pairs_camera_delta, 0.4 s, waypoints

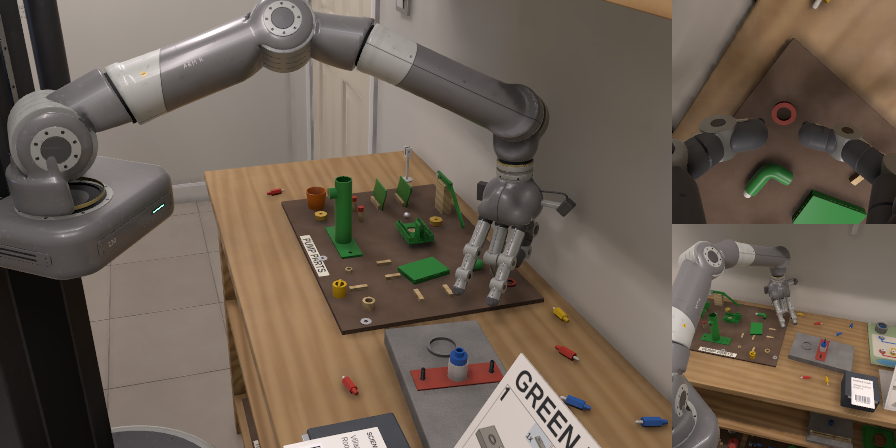R 305 79 1237, 6 91 42, -63 36 -69, 24, tips 0 -25 158, 30 123 158, 0 22 160, -30 125 157. Camera 675, 0 -89 -46

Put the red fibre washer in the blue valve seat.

position x=+1 y=+19 z=+8 rotation rx=+0.1 ry=-0.2 rz=+0.4 thumb thumb_x=+0 thumb_y=+0 thumb_z=+0 index index_x=+0 index_y=+2 index_z=-2 middle middle_x=+0 middle_y=+0 middle_z=+0 ring ring_x=+0 ring_y=+1 ring_z=+0
